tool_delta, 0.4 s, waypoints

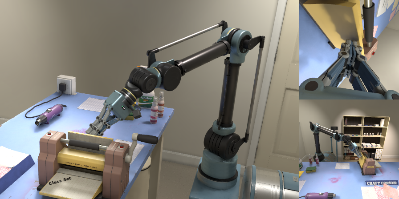R -152 548 1088, -62 65 -43, -53 -76 -38, 0. Camera 709, 3 36 93, 100 -7 0

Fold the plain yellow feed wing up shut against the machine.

R507502508500500500500
